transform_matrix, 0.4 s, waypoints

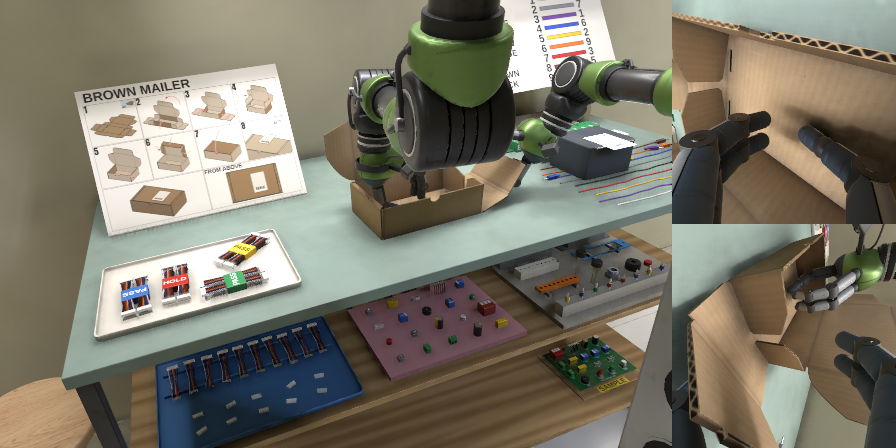R 475 -82 66, 28 86 -41, 13 39 91, 95, tips 0 -57 145, 12 55 147, -12 55 147. L 481 79 30, 10 -55 -83, -14 82 -56, 26, tips 0 22 145, 12 -21 146, -12 -21 147. Base. Camera -289 479 443, 84 -27 -47, -34 -94 -8
right matrix: -0.950 0.127 0.284 0.475 0.311 0.394 0.865 -0.082 -0.002 0.910 -0.414 0.066; gripper: 0.095; thumb: 0.000 -0.057 0.145; index: 0.012 0.055 0.147; middle: -0.012 0.055 0.147
left matrix: -0.985 -0.139 0.101 0.481 -0.172 0.816 -0.552 0.079 -0.005 -0.561 -0.828 0.030; gripper: 0.026; thumb: 0.000 0.022 0.145; index: 0.012 -0.021 0.146; middle: -0.012 -0.021 0.147
base: 0.000 0.000 0.000

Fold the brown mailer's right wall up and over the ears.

right matrix: -0.972 0.016 0.234 0.469 0.232 0.233 0.944 -0.057 -0.039 0.972 -0.230 0.100; thumb: 0.000 -0.056 0.145; index: 0.012 0.056 0.147; middle: -0.012 0.056 0.146
left matrix: -0.985 -0.143 0.096 0.479 -0.172 0.815 -0.553 0.079 0.001 -0.561 -0.828 0.022; gripper: 0.046; thumb: 0.000 0.043 0.149; middle: -0.012 -0.020 0.146
